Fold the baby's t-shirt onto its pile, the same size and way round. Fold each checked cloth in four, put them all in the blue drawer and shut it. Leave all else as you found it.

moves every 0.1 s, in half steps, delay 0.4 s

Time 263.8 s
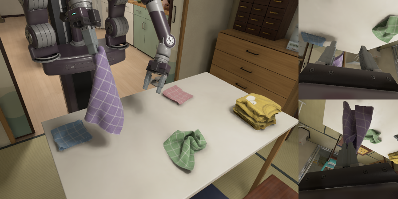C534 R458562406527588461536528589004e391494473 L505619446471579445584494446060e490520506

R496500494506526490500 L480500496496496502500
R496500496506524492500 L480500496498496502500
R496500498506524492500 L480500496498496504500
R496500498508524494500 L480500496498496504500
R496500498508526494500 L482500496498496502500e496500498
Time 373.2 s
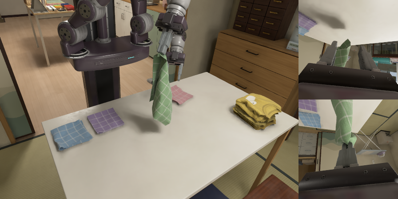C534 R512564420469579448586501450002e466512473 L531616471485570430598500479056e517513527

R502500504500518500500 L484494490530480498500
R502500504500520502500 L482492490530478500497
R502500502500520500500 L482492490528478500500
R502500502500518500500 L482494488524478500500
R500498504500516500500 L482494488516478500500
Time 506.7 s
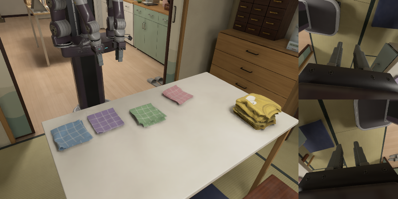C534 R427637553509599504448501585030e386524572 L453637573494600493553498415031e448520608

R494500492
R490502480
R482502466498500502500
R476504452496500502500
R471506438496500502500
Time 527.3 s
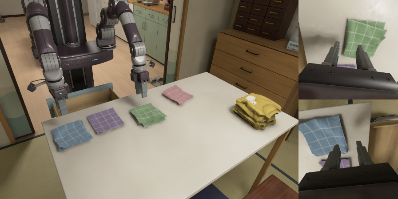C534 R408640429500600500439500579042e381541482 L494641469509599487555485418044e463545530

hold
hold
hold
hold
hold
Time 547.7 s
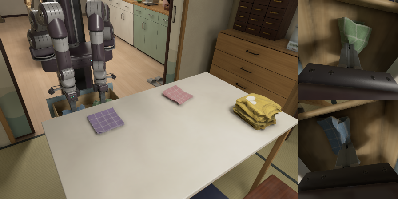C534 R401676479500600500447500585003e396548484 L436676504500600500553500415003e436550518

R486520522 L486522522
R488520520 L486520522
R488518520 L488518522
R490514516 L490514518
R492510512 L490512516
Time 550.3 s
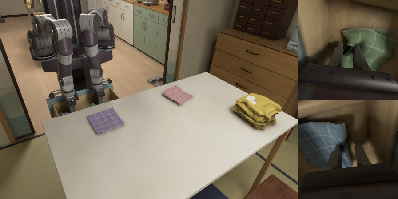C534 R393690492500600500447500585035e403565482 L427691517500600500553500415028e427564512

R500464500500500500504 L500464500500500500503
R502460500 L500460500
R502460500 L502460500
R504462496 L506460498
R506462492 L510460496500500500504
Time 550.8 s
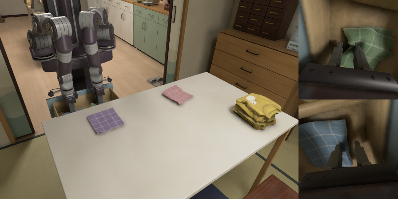C534 R392687492500600500447500585035e402561483 L427687517500600500553500415031e427561513

R510458488 L516458492
R516456484500500500503 L520456492500500500503
R518456480 L524456490
R520456476 L528456490
R522458476 L528456486
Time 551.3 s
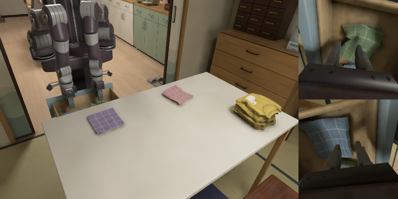C534 R393676491500600500447500585039e398550486 L429676516500600500553500415038e429550519

R520460478 L528460488500500500503
R518464478 L526466490
R516472482500500500503 L522470490
R512480488 L516478492
R508486492 L510486496
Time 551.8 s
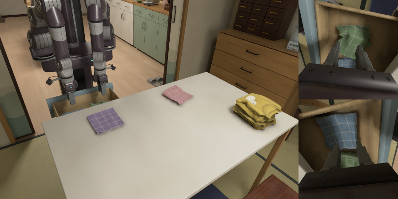C534 R398665485500600500447500585042e392538491 L435664513500600500553500415041e435539526

R504492496
hold
L500500502
hold
L500498502
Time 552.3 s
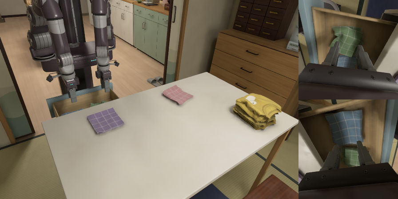C534 R402658480500600500447500585045e389533494 L440658511500600500553500415044e438534530

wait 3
R500500502500498500500 L506494502
R502502504500494500500 L512488502500498500500
R504504506500490500500 L522482502
R506506508500488500500 L532476504500496500500
R508508510500484500500 L540472504
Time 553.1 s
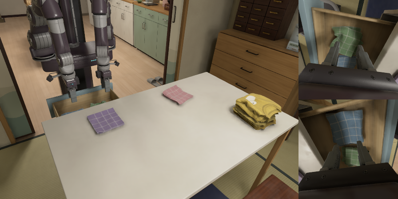C534 R402658480500600500446500584045e389533494 L441657511500600500553500415044e439534531

R510508512500480500500 L548470504500496498500
R512510514500476498500 L552470505500496498500
R512512516500474498500 L554472507500496500500
R514514516500470500500 L556476505500494500500
R516516518500468500500 L556482505502494498500
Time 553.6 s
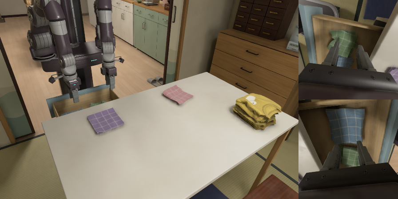C534 R404660482500600500437500578045e391535494 L449651511499600500555500417044e443530535

R516516518500468500500 L558488505502496498500
R516516518500466500500 L564492505500496498500
R518518520500464498500 L572494505500494498500
R518518520500464498503 L580494503500494498503
R518518518500464500500 L588496501498494498500
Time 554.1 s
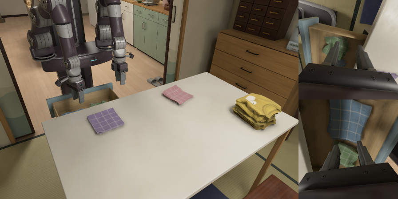C534 R408664486500600500416500555045e397539496 L466645512499600500559501419044e452527542

R518518518500464500500 L592494501498494496500
R516518520500466498500 L596494503500492496500
R516516520500466498500 L598496501500492496503
R516516518500466500500 L598496499498494496500
R514516516500468500500 L598496501498494496500
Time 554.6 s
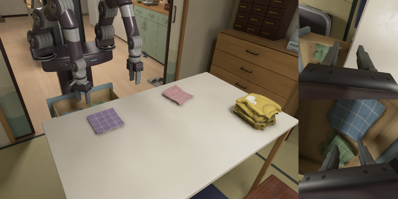C534 R413669491500600500404499527048e402543498 L486644511499600499563500423047e461529543

R514514516500472498500 L594496501498494496500
R512514514500474498500 L588496499498494496503
R510512512500476500500 L580496499498494496500
R508510512500478500500 L572498501498494496500
R506508510500482500500 L560498499
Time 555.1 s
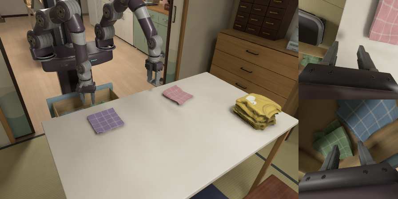C534 R418674496500600500400500495048e408547501 L513643511501600498568498427050e474536544

R504506508500486498500 L548498498500496498500
R502504506500490498500 L534496498
R500502504500494500500 L520498498
L508498500
hold
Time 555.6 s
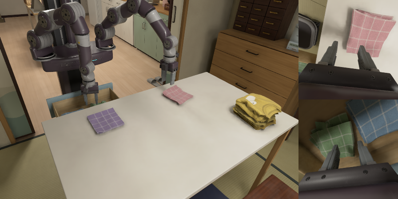C534 R422677499500600500404500473048e412551504 L534643510503600497572496430053e486546545

R498500500
hold
hold
hold
hold
R496498500 L496496500
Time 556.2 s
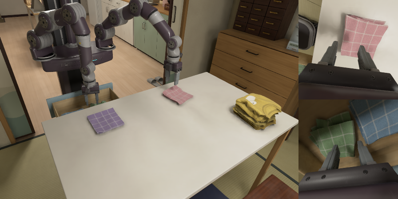C534 R422678499500600500404500471048e413552504 L537643510503600497572495431053e487548545

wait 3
R500500506500498500500
R502502512500496500500
R504506520500490500500
R506508526498486500500e504510524 Le502500500
R508510530498484500500e506512528
R506512534500484500500e508514528 Le504502500
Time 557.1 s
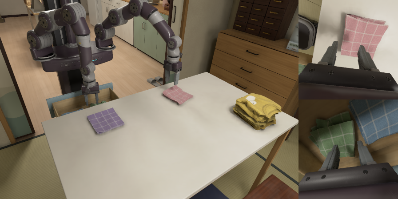C534 R422678500500600500405500470048e413552505 L537643510503600497572495431053e487548545

R506514532500484498500
R506514528500486498500
R504514522500488500500
R500516516500492500500
R498516510
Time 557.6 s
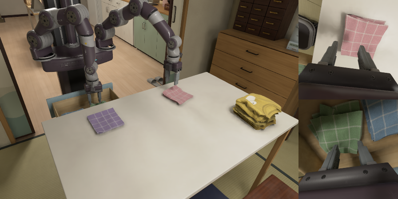C534 R425681507499600499409499459048e415554511 L537642510503600497572495431053e487547544

R496516504
R498518502
R498520502
R496522502
R498522502
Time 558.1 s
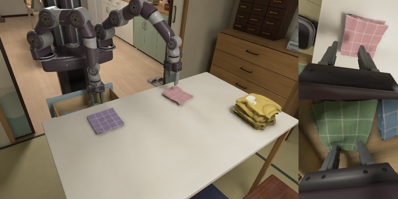C534 R426686512500600499413499450048e416560516 L537643510503600497572495431053e487547544

R498518502
R498516502
R498512500
R498514500
hold
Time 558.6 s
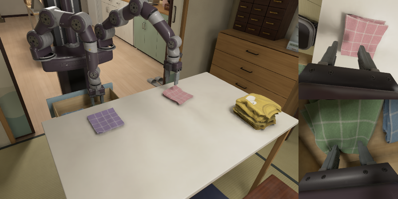C534 R426691513500600499413499450048e416565516 L537642510503600497572495431053e487547544

hold
hold
hold
hold
R498508500
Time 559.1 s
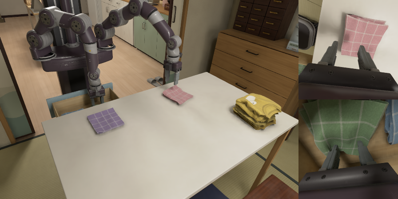C534 R426692513500600499413500451048e416566516 L537643510503600497572495431053e487548544

R498502500500500500507
R496502500
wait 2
R496502500500500502507
hold
R496502500500500500507
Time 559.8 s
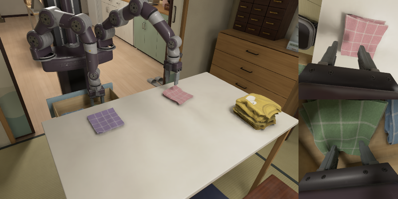C534 R426692513500600499413500450054e416566516 L537643510503600497572495431053e487548544

hold
R496502498500500500507
hold
R494502500500500500507
R494502498
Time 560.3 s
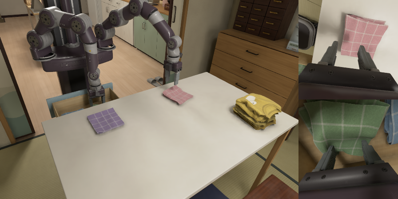C534 R426692513500600499413500451068e416566516 L537642510503600497572495431053e487547544

R496502498500500500507
R496502500
R496502500500500502506 L498498500
hold
R496502500
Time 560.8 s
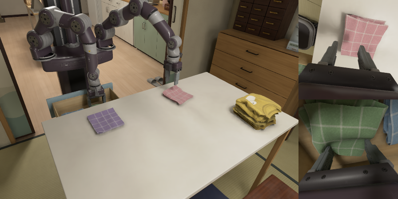C534 R425692512500600500413500450088e415566515 L537642510503600497572495431053e487547544

hold
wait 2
R496494498
R496486498
R498474498500502500500
R498464498500504500496
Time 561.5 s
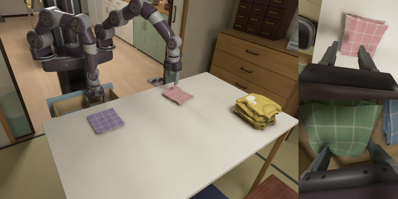C534 R425692512500600500413500450094e416566515 L537642510503600497572495431053e487548544

R498462496500504500500
R498462496500504500500
R498462494500508500500
R498460490500512500495
R498460488500514500500
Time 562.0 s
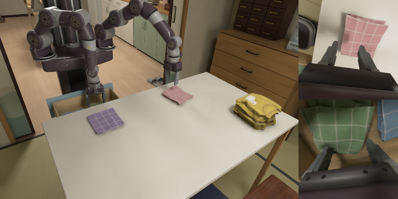C534 R425686511500600500412500452090e416561514 L537642510503600497572495431053e487547544

R498458486500518500496
R498456482500524502500
R500454478500528502496
R500454474500530500500
R500454472500530500496
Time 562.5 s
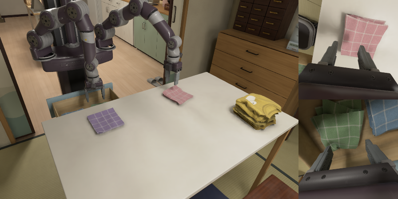C534 R425675509500600499408500461081e415550513 L537643510503600497572495431053e487547544

R502456472500532500500
R504458470500534500496
R504462470500532500500
R504466470500532502497
R504470470500532502500
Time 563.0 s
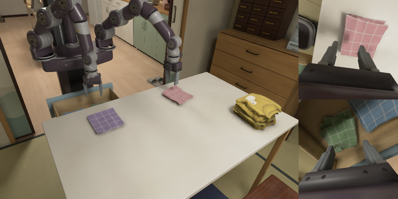C534 R425663502500600500401500488073e407540510 L537642510503600497572495431053e487547544

R506474468498530500500
R510478464498528500500
R512480462500528500496
R514482456500530500500
R519484450498532500497
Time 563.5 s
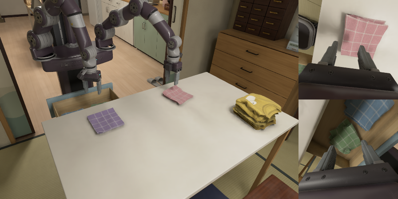C534 R427653492500600500402500522066e399533507 L537643510503600497572495431053e487547544

R523484444498532500500
R525484442500532500500
R525484438500532500500
R527486438498534500496
R527486440498532500500
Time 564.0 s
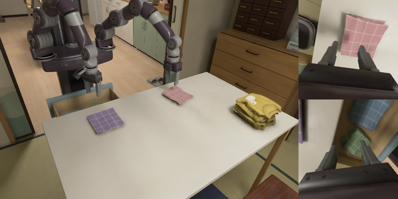C534 R432648479499600500413499549059e398534502 L537643510503600497572495431053e487547544

R525488442498530498500
R525490446500526498500
R523490450500524500500
R518492458498520500500
R514492466498516498497
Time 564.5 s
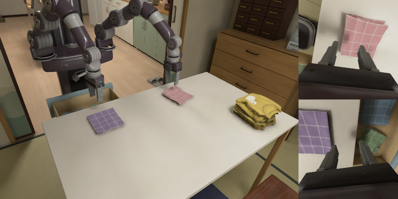C534 R440645462499600500432499573055e400540494 L537643510503600497572495431053e487547544

R510494476498512498500
R504496486500508500500
R502496494
hold
hold
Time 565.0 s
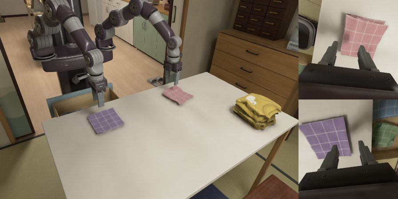C534 R444643452499600500445499584052e401545489 L537643510503600497572495431053e487547544

hold
R498504500
R498508500498500500497
R500514500498500498500
R500520500498498498500
R500526500498498498500
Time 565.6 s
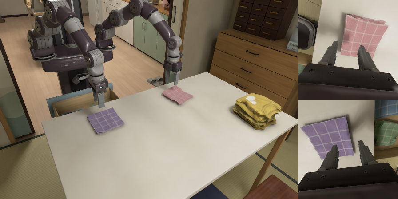C534 R445642451499600500447499585052e402546488 L537643510503600497572495431053e487547544

R502530500498498498496
R502530500496498498500
R502528500496498498500
R500524500498498498500
R498520500
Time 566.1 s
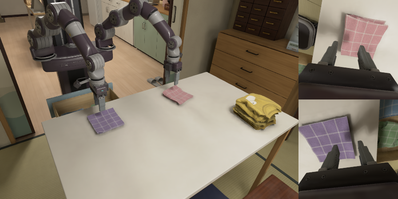C534 R446648450500600499446501584045e403549488 L537643510503600497572495431053e487547544

R498516500
R498512500
R498510500
R498510500
R498508500
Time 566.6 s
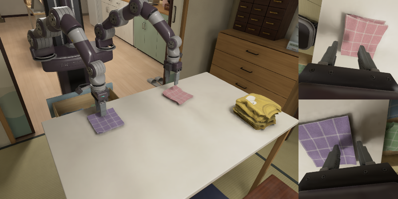C534 R446656450501600497445503584045e405553486 L537643510503600497572495431053e487547544

R498508502
hold
R496504502
hold
R498502500500500500496
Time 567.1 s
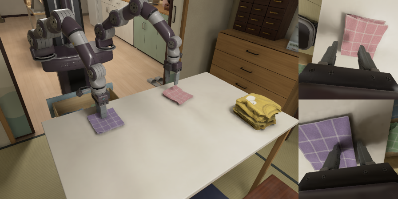C534 R447659450501600497445503584045e406555486 L537643510503600497572495431053e487547544

hold
R498504500502500502493
R500504498
R500504496502500500493
R502504494
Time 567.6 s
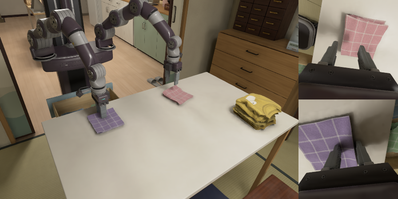C534 R447659450502600496445504584041e406555486 L537643510503600497572495431053e487547544

R500504494500500500497
R500504496
R500504498
hold
hold
